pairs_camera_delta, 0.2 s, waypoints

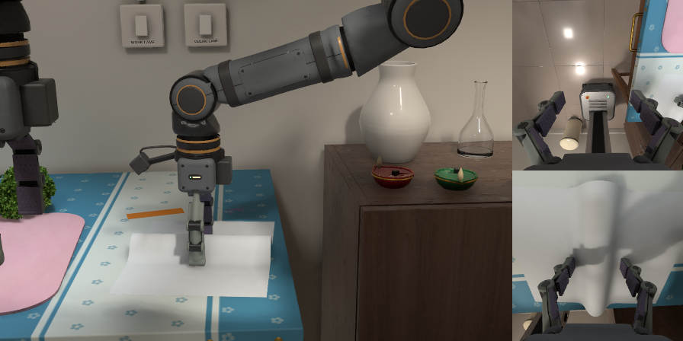R -83 113 972, 0 96 28, 6 -28 96, 78. L -214 58 565, 1 96 28, -4 -28 96, 106. Camera 393, -1 -96 -28

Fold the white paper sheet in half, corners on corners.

R: position x=+3 y=+4 z=+2 rotation rx=+0.0 ry=+0.2 rz=-0.8 grip=-7 | L: position x=-1 y=+0 z=+1
